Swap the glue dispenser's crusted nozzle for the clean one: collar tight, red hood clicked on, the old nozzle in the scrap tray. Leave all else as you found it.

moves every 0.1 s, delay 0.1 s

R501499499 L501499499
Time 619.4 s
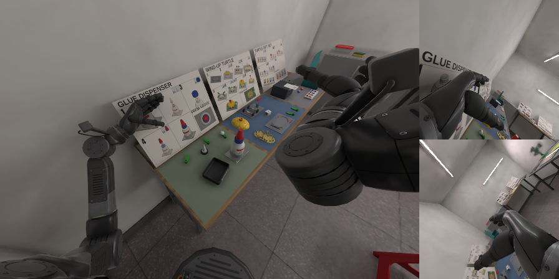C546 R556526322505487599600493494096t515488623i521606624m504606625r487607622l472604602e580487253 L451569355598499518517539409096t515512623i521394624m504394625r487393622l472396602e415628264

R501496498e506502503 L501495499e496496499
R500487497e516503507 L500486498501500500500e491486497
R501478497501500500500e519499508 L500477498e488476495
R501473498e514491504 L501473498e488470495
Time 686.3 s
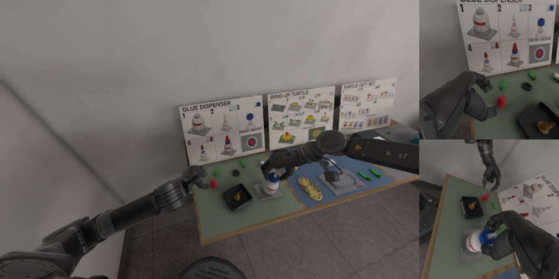C542 R558620327500600500404500529033t515523624i525571625m506571624r490543556l478542551e620543263 L490631330556581518531500405041t515481625i524424625m506425626r490460566l479461560e399617275

Ri500502500
Ri500501500
Ri500498500m500499500
Rm500498500
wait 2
R500499499500477499500t500497500i500503500m500502500
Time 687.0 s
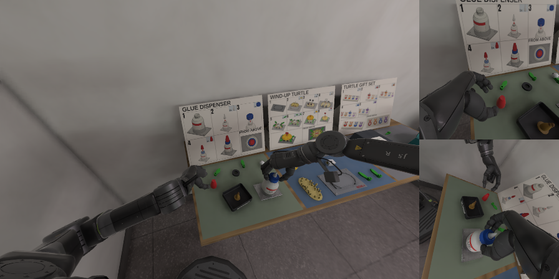C542 R558621327499600500404499529035t515522624i525571625m506571624r490543556l478542551e620543262 L490630330556581518531500405041t515481625i524424625m506425626r490460566l479461560e399617275

R500499499500454499500t500496500i499503500m500504500r500500503l500499501
R499499500500440500500i499503500m501505500r500498506l501498505
R499499501500438500500r500496505l500498504e465510542
R499499500500437500500r500498505l501498506
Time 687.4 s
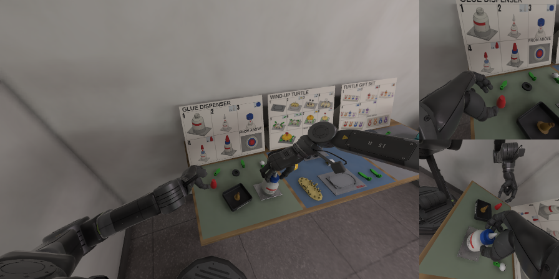C542 R558621327500600500402500482041t515518624i524574625m506575625r490543559l478541552e615548270 L490630330556581518531500405041t515481625i524424625m506425626r490460566l479461560e399617275

R499498499500438500500m500500501r500501503
R499498499500438499500i500501500r500501503l501500504
R499498499500439499500r500500502l500500502
R500499499500439499500
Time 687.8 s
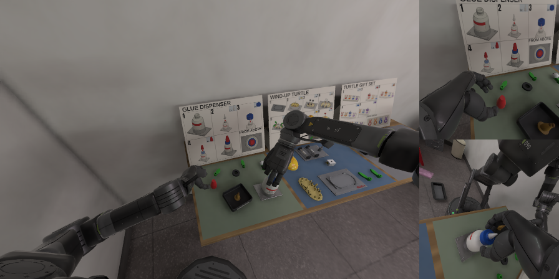C542 R558621326499600501449500414043t515518624i524575625m506576625r490541564l479539558e600550285 L490631330556581518531500405041t515481625i524424625m506425626r490460566l479461560e399617275

R500499499500439499500r500499501e470490517
R500498500501439498500
R500498500501438498500
R501498500500438499500
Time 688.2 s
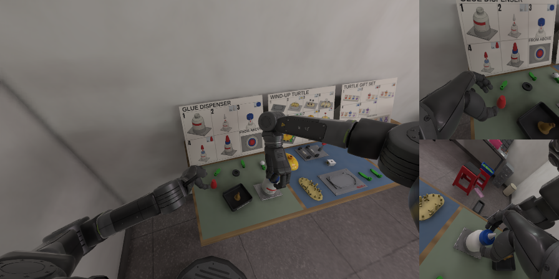C543 R558620326499600500528500404043t515518624i524576625m506576626r490540566l478539559e589547291 L490631330556581518531500405041t515481625i524424625m506425626r490460566l479461560e399617275

R501499499500438499500
R500499499500438500500
R500498499500439500500e509478491
R500498499500439500500
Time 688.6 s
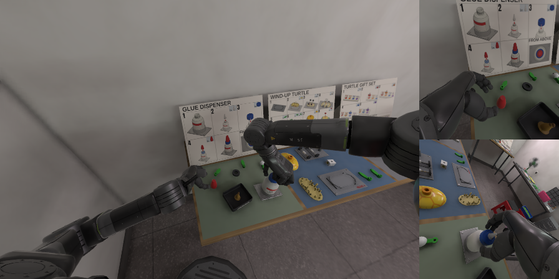C542 R558620327500600500591500458043t515518624i524576625m506576626r490540566l478539559e588542291 L490631330556581518531500405041t515481625i524424625m506425626r490460566l479461560e400617275

R500498499501439500500
R500499499500439500500
R501499499500440500500t500502500i500498500m500497499
R500499499500439500500t500504500i499499500
